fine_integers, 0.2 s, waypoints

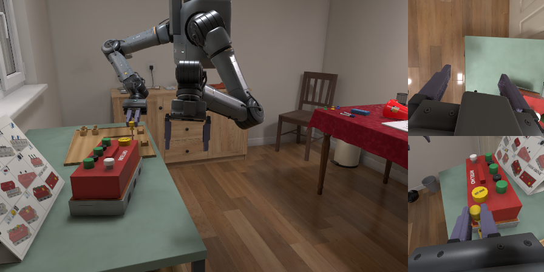R 325 149 184, 26 85 -46, 96 -29 0, 20. L 221 596 228, 16 41 -90, 98 -19 9, 94. Base. Camera 427 1364 511, -30 -90 -31, -95 31 1
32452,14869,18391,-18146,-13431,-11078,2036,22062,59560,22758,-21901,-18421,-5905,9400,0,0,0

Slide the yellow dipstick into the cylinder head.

32425,15142,16940,-18040,-13448,-11096,1446,22079,59522,22737,-21905,-18426,-5903,9400,2,20,-1
